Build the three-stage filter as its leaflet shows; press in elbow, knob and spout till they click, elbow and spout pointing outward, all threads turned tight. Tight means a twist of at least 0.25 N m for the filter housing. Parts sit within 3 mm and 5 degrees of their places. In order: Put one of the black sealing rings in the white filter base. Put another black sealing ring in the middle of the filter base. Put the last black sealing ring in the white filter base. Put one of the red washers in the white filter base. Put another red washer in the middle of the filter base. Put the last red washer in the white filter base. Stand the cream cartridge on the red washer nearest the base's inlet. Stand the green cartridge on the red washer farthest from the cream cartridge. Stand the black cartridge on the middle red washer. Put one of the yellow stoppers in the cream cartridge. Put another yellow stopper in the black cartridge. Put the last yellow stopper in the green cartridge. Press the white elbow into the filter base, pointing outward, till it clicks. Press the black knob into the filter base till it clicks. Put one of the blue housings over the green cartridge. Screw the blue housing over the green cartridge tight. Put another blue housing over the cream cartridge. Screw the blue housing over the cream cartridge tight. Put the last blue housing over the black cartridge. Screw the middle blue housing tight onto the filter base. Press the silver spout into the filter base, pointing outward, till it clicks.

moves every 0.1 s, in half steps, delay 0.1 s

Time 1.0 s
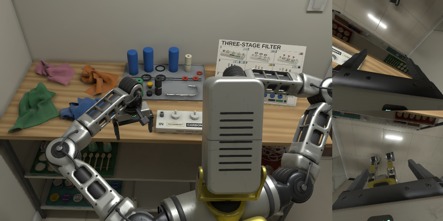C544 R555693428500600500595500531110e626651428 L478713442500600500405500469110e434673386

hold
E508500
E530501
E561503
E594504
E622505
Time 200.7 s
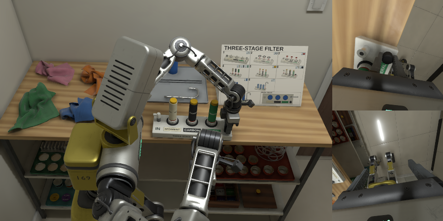C544 R533707380500600500497500400110e510665313 L577759489499600501503501400028e521672520

L503502500
hold
hold
hold
hold
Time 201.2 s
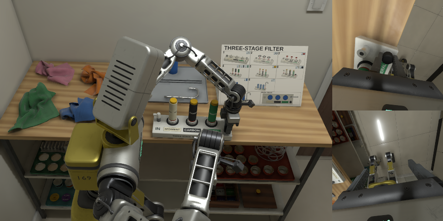C544 R533707380500600500497500400110e510665313 L577759489498600501503501400028e521672520

hold
L503498500
L503496500
hold
hold
hold
L500500500500500500500
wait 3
L500500500500500500540
hold
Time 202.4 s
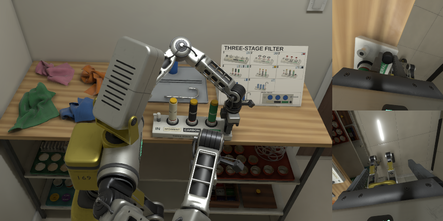C544 R534707380500600500497500400110e510665313 L577759489498600501503501400040e521672520

hold
hold
L500492500
L501474502
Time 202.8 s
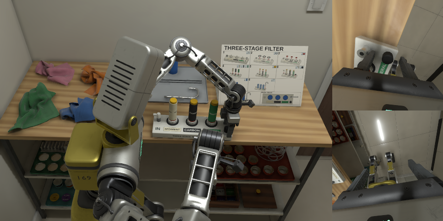C544 R534707380500600500497500400110e510665313 L577758489498600501503501400068e521672520

L503460500
L502456499
L500464500
L500480500
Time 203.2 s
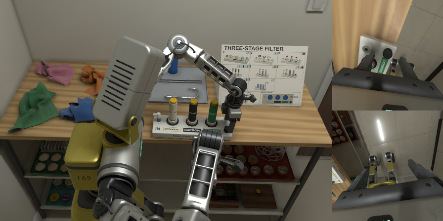C544 R533707380500600500497500400110e510665313 L577750489498600501503501400068e518668520

hold
hold
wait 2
Le500486490
Le500474477
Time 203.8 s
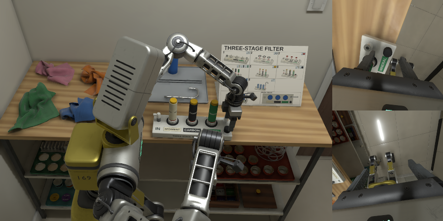C544 R534707380500600500497500400110e510665313 L577749489498600501503501400068e518667519

Le500470473
hold
Le500490493
hold
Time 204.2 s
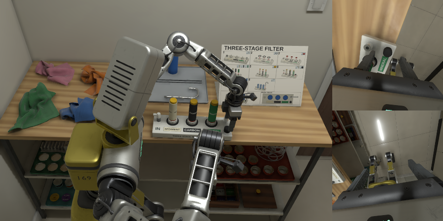C544 R533707380500600500497500400110e510665313 L577749489498600501503501400068e518663515

hold
hold
hold
L498486501e493502508
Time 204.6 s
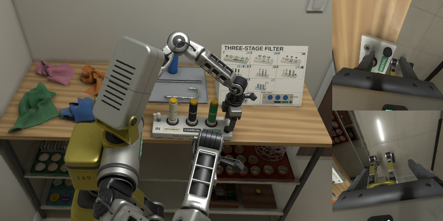C544 R534707380500600500497500400110e510665313 L577749489498600501503501400068e519663515

L497466500e486504518
L496440501500498500500e480498520
L496420505500496500500e474484512
L490414513500488500500e466476508
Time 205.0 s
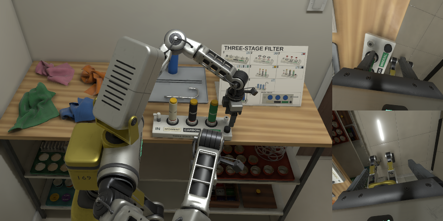C544 R534707380500600500497500400110e510665313 L576737489498600500504501400068e514662518

L482418519500482500500
L472434529500478500500
L463448537500476500500
L453464550500472500500
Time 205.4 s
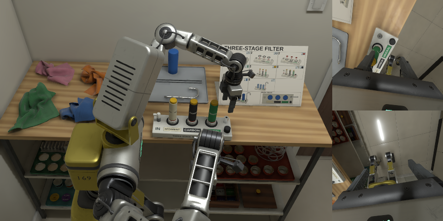C544 R534707380500600500497500400110e510665313 L570722495499600500520500402068e505657522

L441476561500466500500
L431490574500460500500
L423500580501454502500
L421506584501448502500e413546557
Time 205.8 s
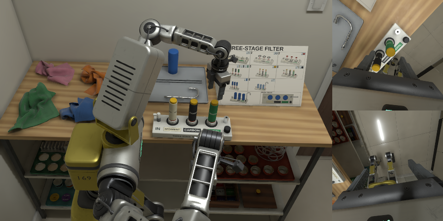C544 R533707380500600500497500400110e510665313 L556719510499600499547500412068e488661532

L419508585501444502500e411560554
L423510580500444500500e415558541
L428510574501448502500e420542523
L427508577501446502500e418518504
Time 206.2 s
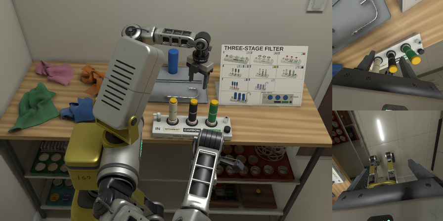C544 R533707380500600500497500400110e510665313 L540721527500600499578499438068e469672541

L421508584501440502500e412492486
L416506588501436502500
L414506589501434502500
L415508591501434502500e433486470
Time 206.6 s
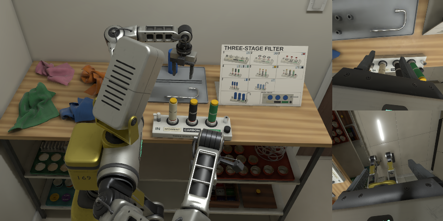C544 R533707380500600500497500400110e510665313 L523723545500600498598499479068e451670537

L415508591501434502500e442496476
L417508589501436502500
L417506589501438502500
L416506588501440502500
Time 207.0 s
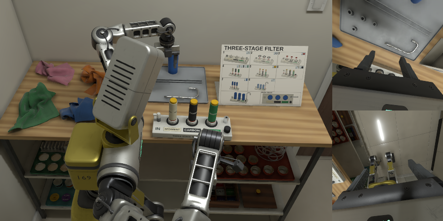C544 R533707380500600500497500400110e510665313 L505724564501600498597500526068e440668532

L416508588503440500500
L417508587503444500500
L417508587501448502500
L418508588501450502500e503516510
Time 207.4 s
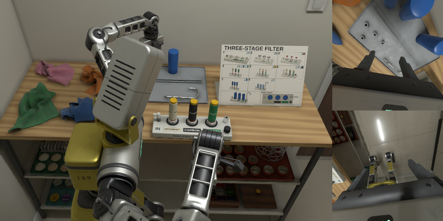C544 R533707380500600500497500400110e510665313 L486726583501600499577500564068e437668530

L418508588501454502500
L421508584501460502500
L426508578501468502500
L441506564501476502500
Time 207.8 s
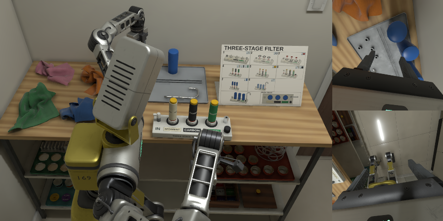C544 R533707380500600500497500400110e510665313 L469728600501600499554500584068e441673535

L459504545501484502500
L478502527501492502500
L491500512
hold
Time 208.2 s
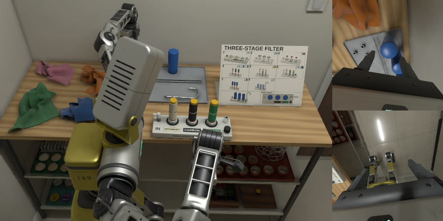C544 R534707380500600500497500400110e510665313 L463729607501600499547500588068e445676538

hold
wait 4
L503500500
hold
hold
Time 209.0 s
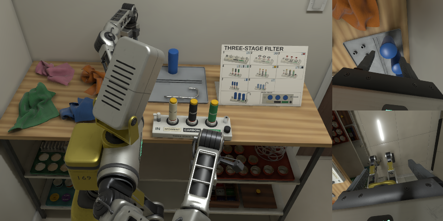C544 R533707380500600500497500400110e510665313 L463728607500600500548500588068e445676538

hold
L497516502
L495532506
L496550505
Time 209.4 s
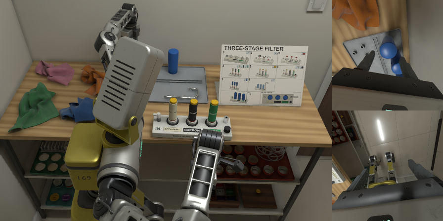C544 R534707380500600500497500400110e510665313 L463731608500600500548500588068e445678538

L497560502
L500562500503500500500
L500554500
L500538500
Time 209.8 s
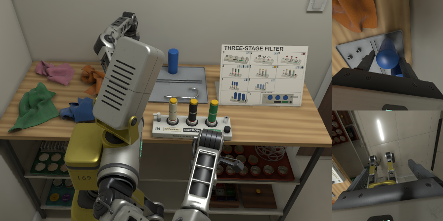C544 R533707380500600500497500400110e510665313 L463743608500600501548499588068e443682539

L500526500
hold
L500504500
hold
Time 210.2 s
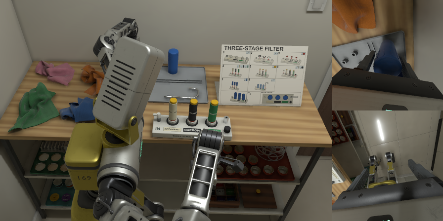C544 R534707380500600500497500400110e510665313 L463748608500600501548499588068e442683539

hold
L500500500500500500476
hold
hold
hold
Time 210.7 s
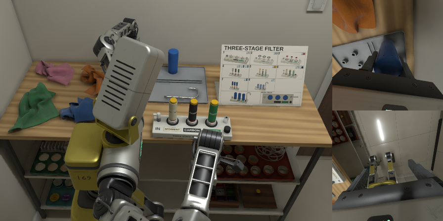C544 R534707380500600500497500400110e510665313 L463748608500600501548499588055e442683539

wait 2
L500480500
L500456500
L502432496
L510420490499502498500
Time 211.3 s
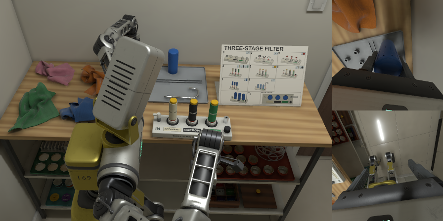C544 R533707380500600500497500400110e510665313 L463740608500600501548499588055e443679538

L524420475499506498500
L537430460500510500500
L553442443500512500500
L566452431498512501500
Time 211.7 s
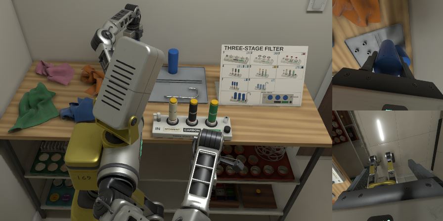C544 R533707380500600500497500400110e510665313 L471724600500600501553499585055e441670533

L576464418498516501500
L583474411499518498500e486472475
L584478408499520498500
L584480408499522498500e497492492
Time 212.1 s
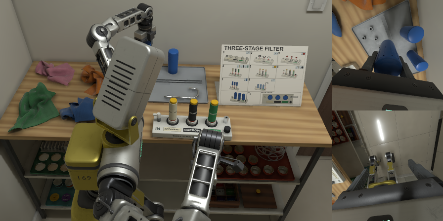C544 R533707380500600500497500400110e510665313 L488718581500600501564500577055e439663527

L586482408499522498500e502504503
L586480408499522498500e513500508
L586480408499522498500
L588480407497524500500
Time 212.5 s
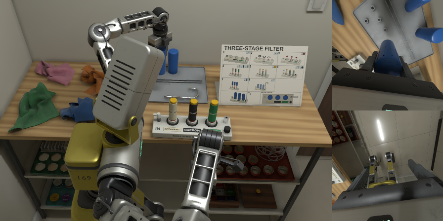C544 R533707380500600500497500400110e510665313 L506714562500600501575499566055e442661528

L588480407497524500500
L586480408499524498500
L586480408499522498500
L588480407499522498500
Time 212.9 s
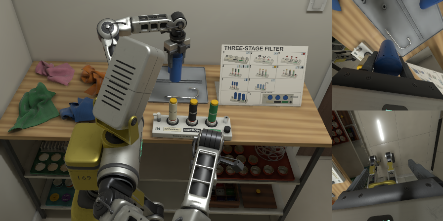C544 R533707380500600500497500400110e510665313 L524709542500600501586500551055e453657530

L588480407498520497500
L586480408498520497500
L586480408497518500500e588478487
L589480409499516498500e592484484
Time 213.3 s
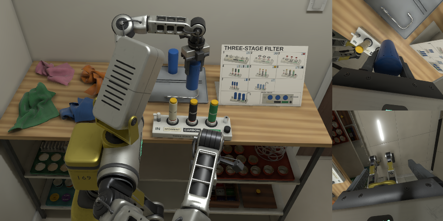C544 R533707380500600500497500400110e510665313 L542705522499600501592500538055e471652528

L586484414498514497500e588490482
L576486421498512497500e584500485
L559496439498508497500e566508491
L540504460499504498500e544506492
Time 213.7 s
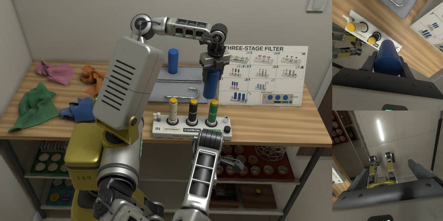C544 R534707380500600500497500400110e510665313 L558703505500600501596500530055e488651524

L521504482
L506498495499500498500
L500498500
hold
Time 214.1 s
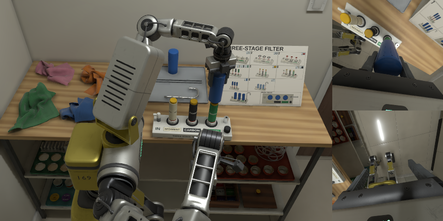C544 R533707380500600500497500400110e510665313 L560703503501600500596499529055e491651523

hold
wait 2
L500506497
L500512497
L500518497
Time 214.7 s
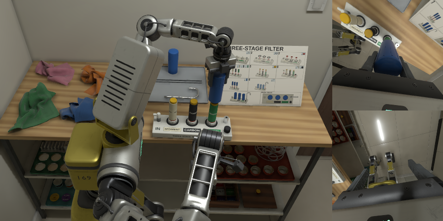C544 R534707380500600500497500400110e510665313 L561704503501600500596499529055e491651523

L500518500
L500524500
L500530500
L500546500
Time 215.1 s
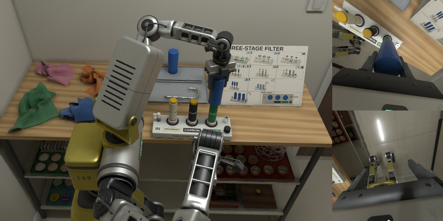C544 R534707380500600500497500400110e510665313 L561709503501600500596499529055e492652524

L500560500
L500570500
L500570500
L499566498
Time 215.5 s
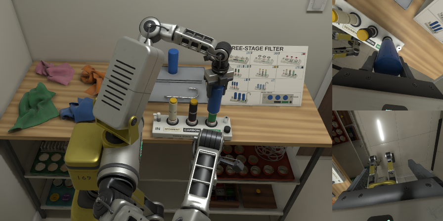C544 R534707380500600500497500400110e510665313 L561723503501600500596499529055e494656527

L500560500
L500546500e510518510
L500530500
L500520500
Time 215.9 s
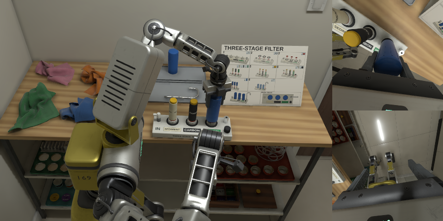C544 R534707380500600500497500400110e510665313 L561734502500600500596499529055e496659528

L500514500
L500508500
hold
L497500500
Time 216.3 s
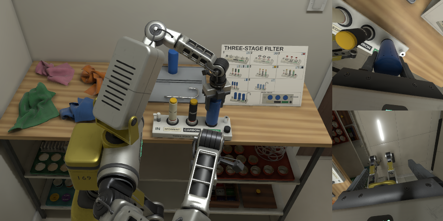C544 R534707380500600500497500400110e510665313 L561737502501600500596499529055e497659528

hold
L498500501500500500505
hold
L498500501500504500500
L498500501500524500500
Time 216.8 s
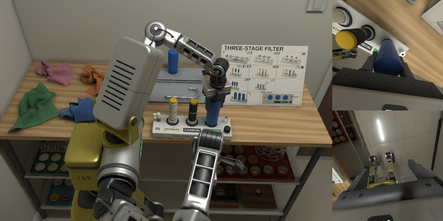C544 R534707380500600500497500400110e510665313 L561737502501600500596499529056e497659528

L498500501500548500500
L498500501500578500500
L498500501500600500500
L500500500500610500500
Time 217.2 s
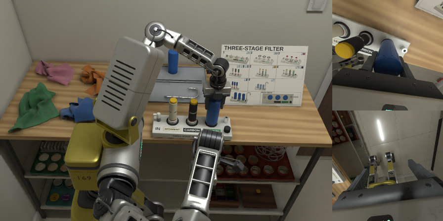C544 R534707380500600500497500400110e510665313 L561737502501600500599499485056e497663531

L500500500502610499500
L500500500502610499500e502526516
L500500500502612499500
L502500499502612499500
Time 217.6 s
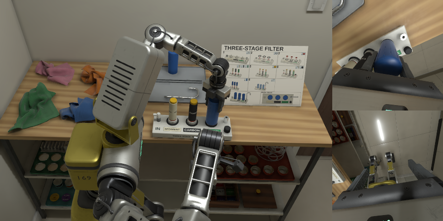C544 R533707380500600500497500400110e510665313 L560737503500600500557500418056e497668534

L502500499502612499500
L502500499502612499500
L502500499502612499500e502520509
L503500498502612499500
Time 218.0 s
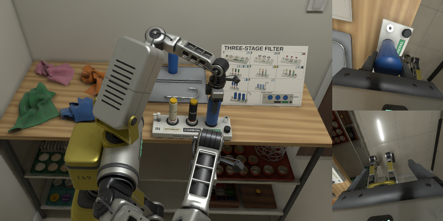C544 R533707380500600500497500400110e510665313 L560737503500600500477500403056e497672536

L502500496502612499500
L502500496502610499500
L502500496502610499500
L501500494502612499500e502516506
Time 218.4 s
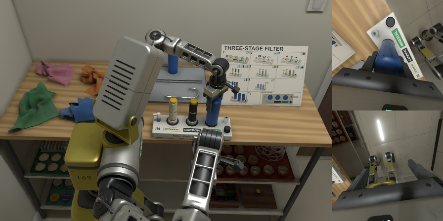C544 R534707380500600500497500400110e510665313 L560737503500600500413500450056e497674537

L501500494502612499500
L501500494500612500500
L499500496500612500500
L498500494500612500500
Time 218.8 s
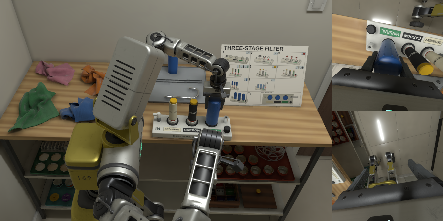C544 R534707380500600500497500400110e510665313 L561737503500600500405500530056e498677538

L498500494500612500500
L498500494500612500500e502516506
L496500495500612500500
L496500495500612500500
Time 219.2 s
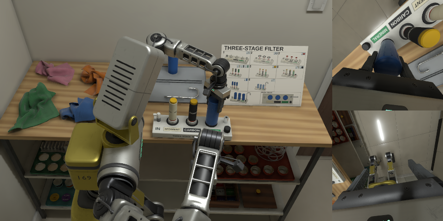C544 R534707380500600500497500400110e510665313 L561737503500600500458500591056e498679539

L496500495500604500500
L498500497500566500500
L496500498500526500500
hold
